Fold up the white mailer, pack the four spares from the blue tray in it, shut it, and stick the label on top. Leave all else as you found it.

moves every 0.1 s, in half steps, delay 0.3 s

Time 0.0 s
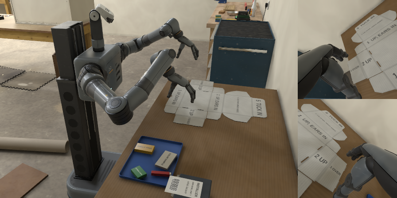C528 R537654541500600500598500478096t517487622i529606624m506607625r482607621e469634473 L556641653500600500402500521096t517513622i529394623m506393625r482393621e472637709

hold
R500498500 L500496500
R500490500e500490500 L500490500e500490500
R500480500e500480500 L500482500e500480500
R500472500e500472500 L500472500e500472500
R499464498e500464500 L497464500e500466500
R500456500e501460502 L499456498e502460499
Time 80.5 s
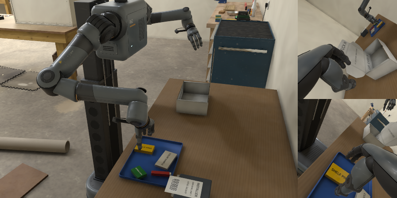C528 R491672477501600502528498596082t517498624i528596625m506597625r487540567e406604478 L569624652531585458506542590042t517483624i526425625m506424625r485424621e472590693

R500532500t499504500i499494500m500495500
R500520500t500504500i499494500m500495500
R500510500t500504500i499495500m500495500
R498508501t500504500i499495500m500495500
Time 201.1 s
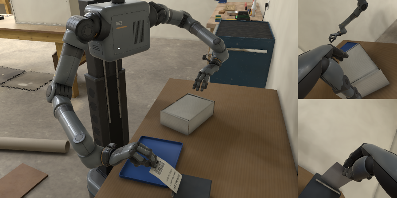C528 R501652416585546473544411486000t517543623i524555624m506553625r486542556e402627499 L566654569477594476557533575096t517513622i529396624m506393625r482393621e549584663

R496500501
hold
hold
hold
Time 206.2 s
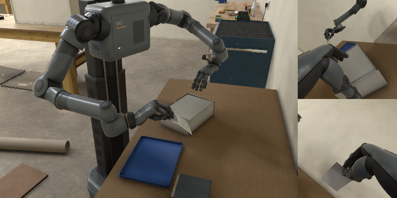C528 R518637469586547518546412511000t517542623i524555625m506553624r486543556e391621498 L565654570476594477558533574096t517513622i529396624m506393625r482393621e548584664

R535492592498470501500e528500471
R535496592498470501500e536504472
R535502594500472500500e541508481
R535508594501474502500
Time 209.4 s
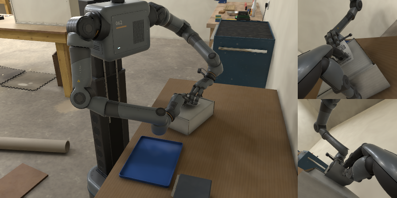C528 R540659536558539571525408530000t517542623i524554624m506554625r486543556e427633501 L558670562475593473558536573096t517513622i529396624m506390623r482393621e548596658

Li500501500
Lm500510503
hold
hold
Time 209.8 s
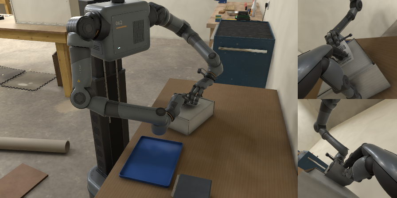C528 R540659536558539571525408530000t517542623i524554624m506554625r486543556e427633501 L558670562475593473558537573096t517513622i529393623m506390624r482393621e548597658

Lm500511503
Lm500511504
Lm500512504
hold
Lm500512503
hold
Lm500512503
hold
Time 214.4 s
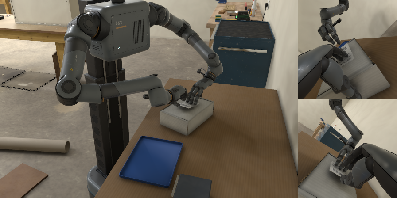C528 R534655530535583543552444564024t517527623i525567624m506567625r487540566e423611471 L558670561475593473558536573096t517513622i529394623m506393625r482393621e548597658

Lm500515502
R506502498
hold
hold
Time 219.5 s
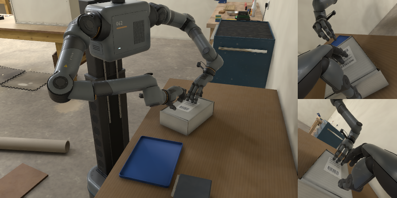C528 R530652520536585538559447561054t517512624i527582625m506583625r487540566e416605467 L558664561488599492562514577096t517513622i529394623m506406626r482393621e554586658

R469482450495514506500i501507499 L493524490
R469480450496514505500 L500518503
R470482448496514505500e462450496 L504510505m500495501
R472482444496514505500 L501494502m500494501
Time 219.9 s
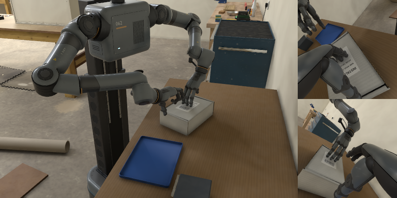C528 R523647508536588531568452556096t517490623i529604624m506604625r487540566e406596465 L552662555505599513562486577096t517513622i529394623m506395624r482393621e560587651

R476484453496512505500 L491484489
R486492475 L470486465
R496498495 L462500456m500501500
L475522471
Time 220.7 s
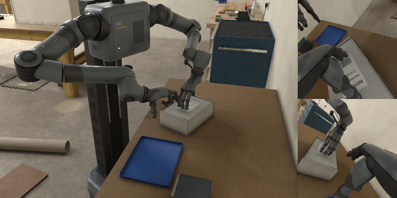C528 R515642493536591523577458548096t517487622i529605624m506607625r487540566e396583465 L545662547505599513562487577096t517513622i529394623m506395624r482393621e561595645

L509456508503500500500
L527426522498500504500
L543418543493500508500m500501500
L556434563489500511500
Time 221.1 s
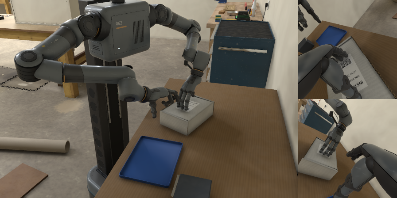C528 R515642493535591523577458548096t517487622i529605624m506607625r487540566e396583465 L546660548505599512562488578096t517513622i529394623m506392625r482393621e561592647

L566454576487500513500e470392556
L571468579486500511500e459430552
L571476579487500510500e453480547
L571480582489500511500e452518542
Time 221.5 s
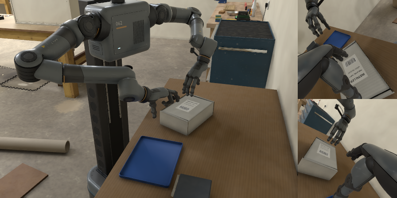C528 R515642493536591523577458548096t517487622i529605624m506607625r487540566e396583465 L554646556500600507563495578096t517513622i529394623m506393625r482393621e560575655

L573480585489500511500e457530533
L573480585487500510500e464530525
L560484572489500509500e477520515
L532492538e494510502
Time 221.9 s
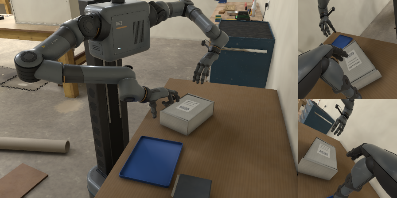C528 R515642493536591523577458548096t517487622i529605624m506607625r487540566e396583465 L568640573492600496563508578096t517513622i529394623m506393625r482393621e550568665

L510498510
hold
hold
hold
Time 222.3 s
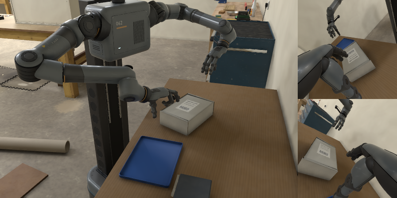C528 R515642493536591523577458548096t517487622i529605624m506607625r487540566e396583465 L580636587486598488562518576096t517513622i529394623m506393625r482393621e544573669

hold
R498498501 L500500503
hold
hold
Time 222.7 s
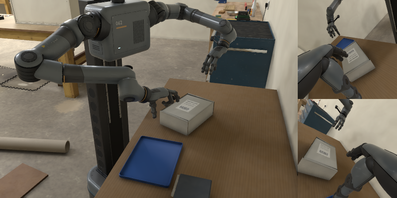C528 R515642493536591523577458548096t517487622i529605624m506607625r487540566e396583465 L580636587486598489562517577096t517513622i529394623m506393625r482393621e544573669

L500500500
hold
hold
hold
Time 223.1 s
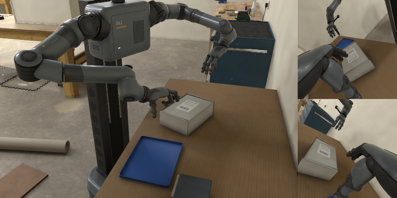C528 R515642493536591523577458548096t517487622i529605624m506607625r487540566e396583465 L580636588486598489562517577096t517513622i529394623m506393625r482393621e544573669

hold
hold
hold
hold
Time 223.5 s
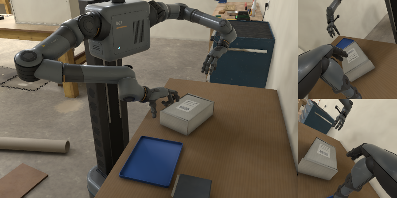C528 R515642493536591523577458548096t517487622i529605624m506607625r487540566e396583465 L580637588486598489562517577096t517513622i529394623m506393625r482393621e544573669

hold
hold
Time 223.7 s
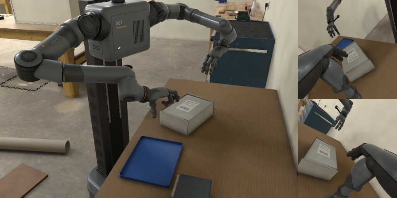C528 R515642493536591523577458548096t517487622i529605624m506607625r487540566e396583465 L580637588486598489562517577096t517513622i529394623m506393625r482393621e544573669

hold
hold
hold
hold
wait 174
done
